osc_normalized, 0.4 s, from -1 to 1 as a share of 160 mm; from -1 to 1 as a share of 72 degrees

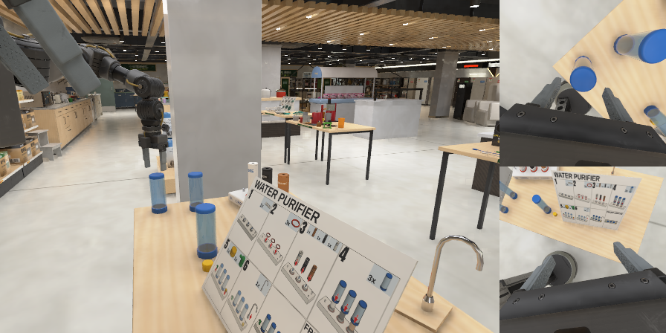R 538 -121 485, 21 46 -86, 91 -42 0, 110. L 176 627 184, 0 0 -100, 95 -32 0, 78. Base. Camera 797 -376 480, -24 94 -26, 97 24 0

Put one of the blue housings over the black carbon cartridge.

[0.000, 0.000, 0.000, 0.000, 0.000, 0.000, -1.00, 0.005, 0.004, -0.082, 0.000, 0.000, 0.000, -0.42, 0.000, 0.000, 0.000]
